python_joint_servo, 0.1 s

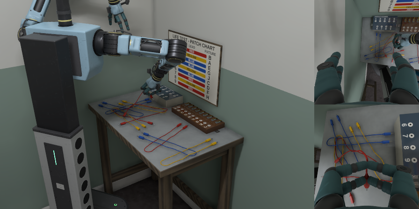R joints 75 76 -110 112 -84 34 -120, 414 -243 119, 20 47 -86, 82 -55 -12, 0, tips 19 -4 109, 19 7 110, -19 9 109, -19 -9 109. L joints 155 -6 -126 80 -32 72 -64, 445 -62 500, 29 2 -96, -52 -84 -17, 112, tips 19 66 131, 19 -66 131, -19 -66 131, -19 66 131. Torso joints 792. Base. Camera -1132 -926 853, 84 34 -43, 37 -93 -2
right.servo_j([1.316, 1.333, -1.919, 1.956, -1.472, 0.598, -2.089])
right.gripper.move(0.000)
right.move_thumb(0.019, -0.004, 0.109)
right.move_index(0.019, 0.007, 0.110)
right.move_middle(-0.019, 0.009, 0.109)
right.move_ring(-0.019, -0.009, 0.109)
left.servo_j([2.703, -0.113, -2.202, 1.396, -0.552, 1.251, -1.112])
left.gripper.move(0.112)
left.move_thumb(0.019, 0.066, 0.131)
left.move_index(0.019, -0.066, 0.131)
left.move_middle(-0.019, -0.066, 0.131)
left.move_ring(-0.019, 0.066, 0.131)
torso.move(0.792)
base.move(0.000, 0.000, 0.000)

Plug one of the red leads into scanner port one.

right.servo_j([1.211, 1.323, -1.844, 1.900, -1.156, 0.276, -2.128])
right.move_thumb(0.019, 0.008, 0.098)
right.move_index(0.019, -0.012, 0.092)
right.move_middle(-0.019, -0.008, 0.094)
right.move_ring(-0.019, 0.008, 0.094)
left.servo_j([2.704, -0.112, -2.202, 1.398, -0.552, 1.250, -1.111])
